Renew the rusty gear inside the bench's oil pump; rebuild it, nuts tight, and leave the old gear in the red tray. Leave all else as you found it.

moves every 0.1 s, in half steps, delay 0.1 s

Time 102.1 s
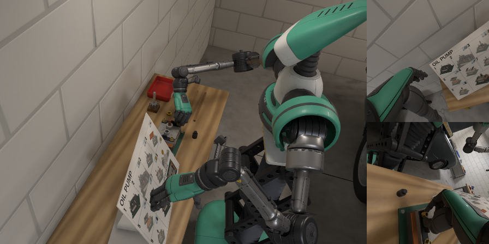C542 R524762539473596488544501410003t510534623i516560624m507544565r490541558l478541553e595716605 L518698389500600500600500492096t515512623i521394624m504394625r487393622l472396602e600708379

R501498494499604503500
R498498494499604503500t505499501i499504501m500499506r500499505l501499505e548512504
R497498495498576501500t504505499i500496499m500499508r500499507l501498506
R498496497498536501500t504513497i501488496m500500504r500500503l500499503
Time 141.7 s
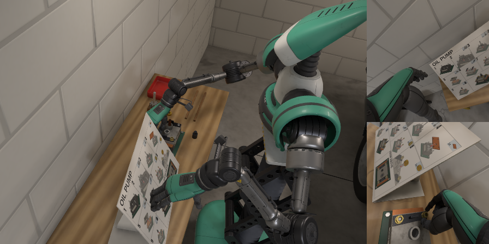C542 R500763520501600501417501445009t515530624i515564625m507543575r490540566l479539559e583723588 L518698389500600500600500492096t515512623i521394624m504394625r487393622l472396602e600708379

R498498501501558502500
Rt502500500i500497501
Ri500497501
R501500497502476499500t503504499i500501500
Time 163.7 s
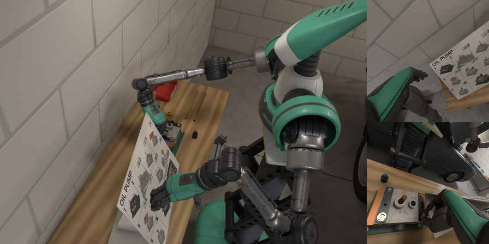C542 R501760520500600501573500431001t514535624i516557625m507544565r490543558l478541553e556702564 L518698389500600500600500492096t515512623i521394624m504394625r487393622l472396602e600708379

Rt504519493i502482492m500501498r500500498l501500499
hold
R500498500
R507488500500506500500
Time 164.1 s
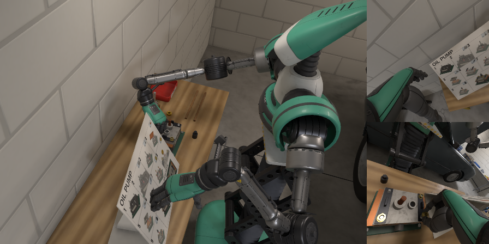C542 R501759520500600501572500431001t514535624i518557625m507545563r490543556l478541552e556702564 L518698389500600500600500492096t515512623i521394624m504394625r487393622l472396602e600708379

R518474502498514501500
R543476508498528501500
R569484510497542499500t506519494l500501499e562544603
R587502513497554499500
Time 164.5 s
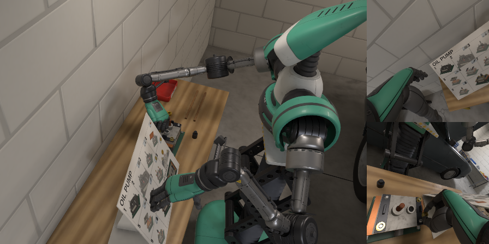C542 R505755520500600501565501424001t514535624i518557625m507545563r490543556l478541551e560706572 L518698389500600500600500492096t515512623i521394624m504394625r487393622l472396602e600708379

R595520514496560498500
R594540513496558498500
R585556509496554498500t505519493i501483493
R574568507496546498500
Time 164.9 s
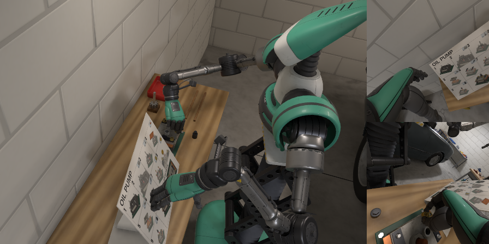C542 R523759523500600499531499405001t515535624i518557625m507545563r490543556l478542551e579715594 L518698389500600500600500492096t515512623i521394624m504394625r487393622l472396602e600708379

R562578507497540499500t505518493i501484494
R547576505497530499500
R528566503497518499500t503517494i502484494
R511546502t501515495i501484494
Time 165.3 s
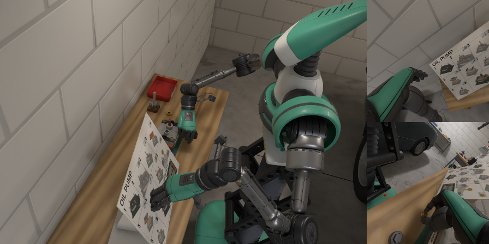C542 R537773524500600498503498400001t518536624i517558625m507545563r490543556l478542551e596719602 L518698389500600500600500492096t515512623i521394624m504394625r487393622l472396602e600708379

R503528501500502500500t501514495
R499514498i502485494
Rt501514495i503486495
Rt500507498i501493498
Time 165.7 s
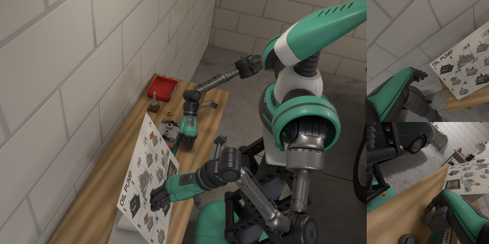C542 R538780524500600497499497400001t518535624i516558625m507545563r490543556l478542551e598721602 L518698389500600500600500492096t515512623i521394624m504394625r487393622l472396602e600708379

Rt499500500i499500500
Rt500499500i499501500
Rt500498500i500501500
Rt500498500i500501500
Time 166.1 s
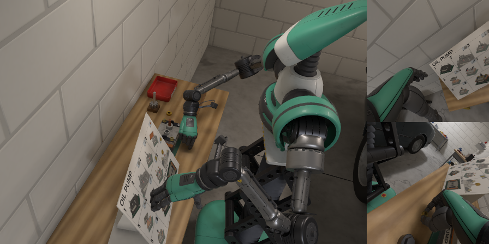C542 R538780524500600497499497400003t518535624i515560626m507545563r490543556l478542551e598721602 L518698389500600500600500492096t515512623i521394624m504394625r487393622l472396602e600708379

Rt500497500i500502499
Rt498493500i499505499m500498503r500500503l500498503
Rt497491500i499505499m500499504r500499504l500499503
Rt497491501m499499508r500498507l501498506
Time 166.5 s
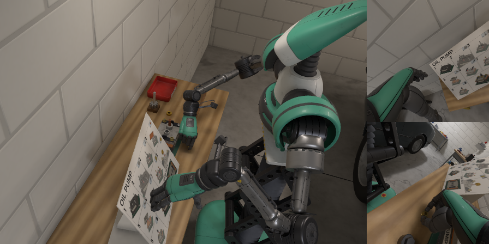C542 R538780524500600497499497400005t518534624i516563625m507545563r490543556l478542551e598721602 L518698389500600500600500492096t515512623i521394624m504394625r487393622l472396602e600708379

R499502503t497492501i500501501m499501505l501499503
Rt497493501m500500503r500500504
Rm500500502r500500502l500500502
Rm500500502r500500502
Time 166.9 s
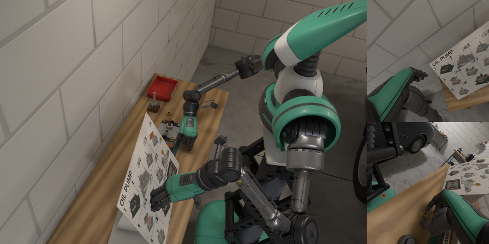C542 R538780524500600497499497400013t516528624i515567626m506544570r490541563l479540556e598721602 L518698389500600500600500492096t515512623i521394624m504394625r487393622l472396602e600708379

Rt498495501m500500502
Rt498496501m500500502r500500502l500500502
R499494503m500500502r500499501
R499478503m500500502
R492456505500508500500t500501500i500497499l501499501
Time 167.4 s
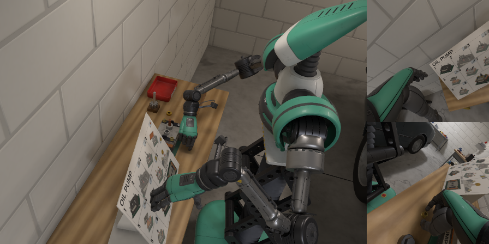C542 R538780524500600497499497400015t514525624i515566626m506543573r490541566l478540559e598721602 L518698389500600500600500492096t515512623i521394624m504394625r487393622l472396602e600708379

R482440512500522500500t502509498i501492498m499500500r500500499l501499500
R468430521502538499500t502505500i500499500m500500501r500501500
R455422529501554497500t501506499i500496499m499500500
R446416535501562497500t501511497i501491497m500500497r500501498l500501498
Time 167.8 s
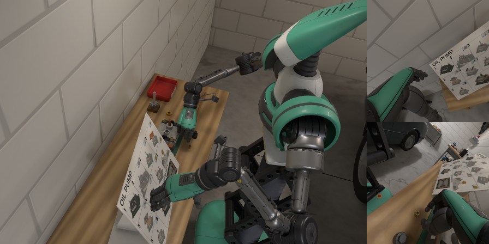C542 R534769526499600498485498401008t515529624i516561625m506543574r490540565l479539559e599718605 L518698389500600500600500492096t515512623i521394624m504394625r487393622l472396602e600708379

R444412539501566497500t500499500i500502500m500500501r500500501l500500501
R441418538502570499500m500500501l500500501
R440432539502574499500i499508502
R438468540502576499500
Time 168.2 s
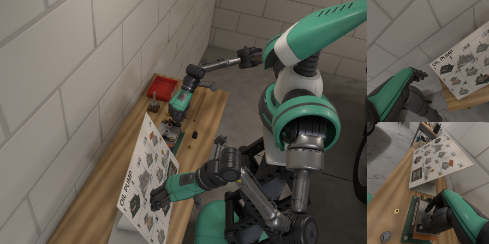C542 R523752534500600499442499418006t515532623i516561624m506543574r490540566l479539560e598712609 L518698389500600500600500492096t515512623i521394624m504394625r487393622l472396602e600708379

R436516541502576499500
R444550539502568499500
R459556529502552499500
R475544516502532499500
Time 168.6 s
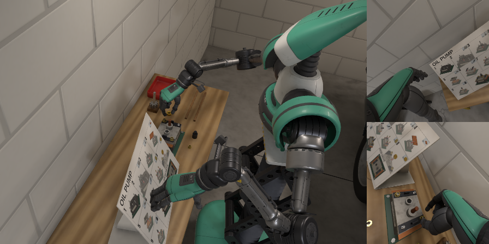C542 R510752542500600500409500457010t515529624i516564625m506543574r490540566l479539560e597715606 L518698389500600500600500492096t515512623i521394624m504394625r487393622l472396602e600708379

R490532507502514499500
R498518501
hold
hold
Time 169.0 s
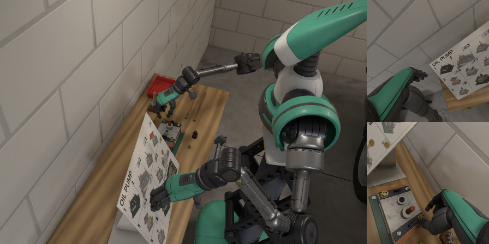C542 R507759544501600501404501471010t515529624i516564625m506543574r490540566l479539560e596718604 L518698389500600500600500492096t515512623i521394624m504394625r487393622l472396602e600708379

hold
R499514503500502500500t500502500i500499500r500500499
R499528503500504500500t501507499i501494499m500500498r500500498l500500498
R500524500t500504500i500497500m501500500r500500499l501500500
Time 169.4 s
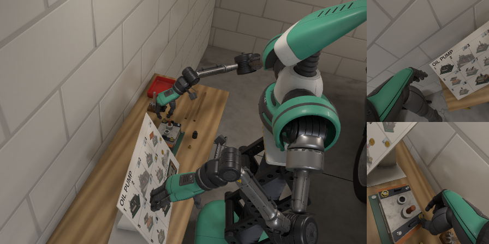C542 R507760545500600501404501471010t515529624i516564625m506543574r490540566l479539560e597718604 L518698389500600500600500492096t515512623i521394624m504394625r487393622l472396602e600708379

R502510499t500503500i500497500m500500501
Rt500498501i500498501m500500501r500500501l500500501
R500502500500492500500t500501500i500499500
R499502498500458500500t501508498i501493498m500500498r500500499l500500498
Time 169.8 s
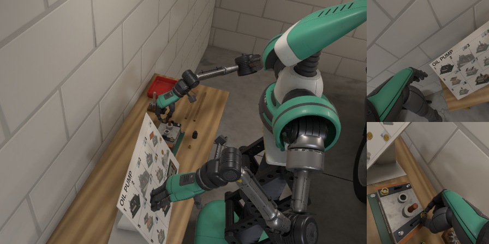C542 R507762545500600501404501473004t515533624i516560625m506543574r490540565l479539560e597719603 L518698389500600500600500492096t515512623i521394624m504394625r487393622l472396602e600708379

R499504498500420500500t501515495i502487494m500500497r500500497
R500504500500398500500t502518493i503484493m500500497l501500497
R497502499498398501500t500512496i501491496
R496500498498430501500t499502500i500498500m500500501r500500501l500500501
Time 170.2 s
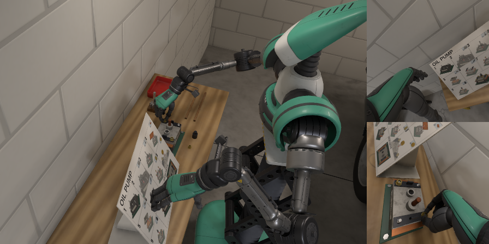C542 R507763544501600502426502433000t516536623i516556624m506543572r490540563l479539558e594714606 L518697389500600500600500492096t515512623i521394624m504394625r487393622l472396602e600708379

Rt499497501i499502501m500500502r500500502
R499500498500492500500t500497500i500503501
R500500500t500498500i500503500
Rt500499500
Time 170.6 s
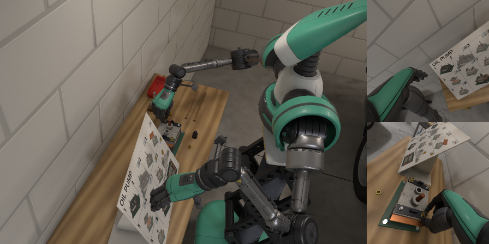C542 R507763544500600501450501414004t516532624i516558625m506543573r490540565l479539558e590713605 L518698389500600500600500492096t515512623i521394624m504394625r487393622l472396602e600708379

hold
hold
R500498500498516501500
R500498500498530501500t499503500i499501501m500500501r500500501l500500501
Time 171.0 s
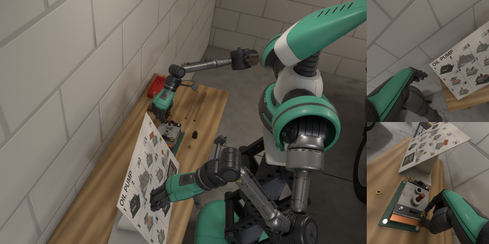C542 R507763544500600501450501414006t516530624i516560624m506544573r490540565l479539558e590713605 L518698389500600500600500492096t515512623i521394624m504394625r487393622l472396602e600708379

R501500502500524500500t499505500i500499501
Rt499503500i500498501
R500500500t500503499i500499499
R499500498500492500500t501508497i501494497m500500498r500500499l500500499
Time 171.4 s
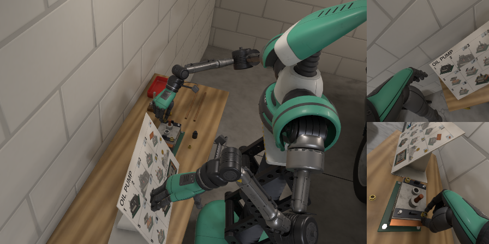C542 R507763544500600501438501421004t515533625i516560626m506544574r490540566l479539559e592713606 L518698389500600500600500492096t515512623i521394624m504394625r487393622l472396602e600708379

R499500498500458500500t501518494i502485494m500500497r500500497l500500497
R499500498500422500500t502522493i503482494l501500497
R499498496500400500500m500500497r500500497
R499498496500400500500t501515495i502487495l501500499
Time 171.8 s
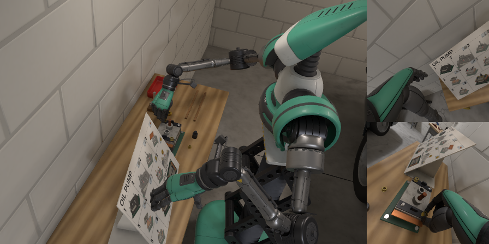C542 R507763544500600501470501405000t516535624i516557625m506544571r490540563l479539557e588713603 L518697389500600500600500492096t515512623i521394624m504394625r487393622l472396602e600708379

R499500496499434498500t500505498i501496498m500500501r500500501l499500500
R501500497499472498500t500499499i500501499l499500501
R502498499500492500500t500499500i500502500
R502498499500504500500t500497500i500503500
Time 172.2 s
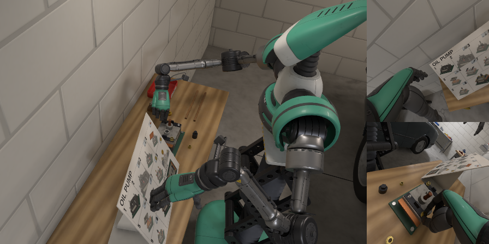C542 R507763544501600501508501400001t516534624i516557624m506544572r490540564l478539557e578712597 L518698389500600500600500492096t515512623i521394624m504394625r487393622l472396602e600708379

R501500502500544500500i500502500
R499502503500586500500
R501500504500608500500
R502498503500610500500
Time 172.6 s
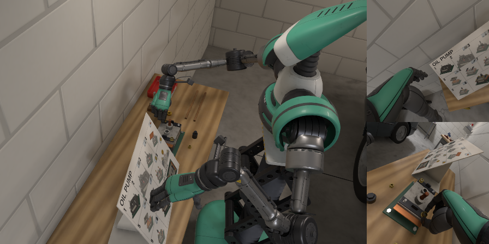C542 R507763544501600501470501405005t516531624i516559624m506544572r490540564l478539557e584713601 L518698389500600500600500492096t515512623i521394624m504394625r487393622l472396602e600708379

R501498502498610501500t500501500
R500498500499602503500t499501500i499505501m500500502r500500502l501500502
R498498501499568503500t499504500
Rt500505499i500499500
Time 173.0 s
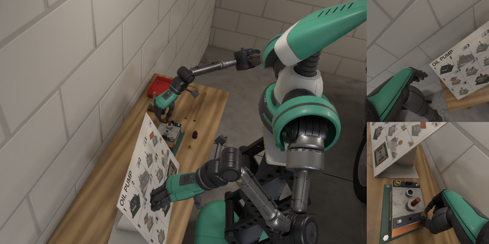C542 R507763544500600500415501448006t515532624i516562624m506544573r490540565l479539558e595714607 L518698389500600500600500492096t515512623i521394624m504394625r487393622l472396602e600708379

Rt501512496i501489497m500500498r500500498l500501498
R500500500500494500500t502519493i503482494m500500497r500500497l500500497
R501500497500462500500t502517494m500500497l501500497
R498500497502422499500t502517494i502487495m500500497r500500497l501501498
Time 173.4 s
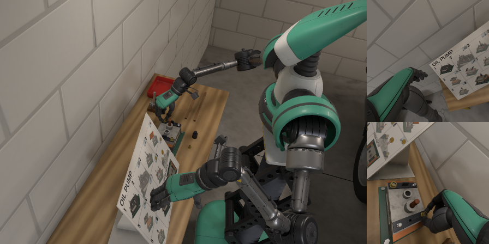C542 R507763545500600500413500450001t515535623i516557623m507544571r490540563l479539557e596715606 L518698389500600500600500492096t515512623i521394624m504394625r487393622l472396602e600708379

R498500497502398499500t502514495i501489496m500500497r500500497l501501498
R498500497500390500500t502514495i502489496m500500497l500500498
R499500496498388501500t502515495m500500497r500500497l500500498
R502498496497392499500t501511496i501492497
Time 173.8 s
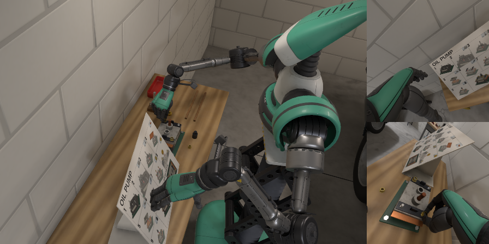C542 R507763544500600501466501406000t516537623i517555623m507544568r490540560l479540554e588711605 L518698389500600500600500492096t515512623i521394624m504394625r487393622l472396602e600708379

R502498496499426498500t500505499i500497499m500500501r500501500l500501500
R501500497t500500499i500500499r500500502l500500501
R502500499500492500500t500500499i500501500
R502500499500502500500
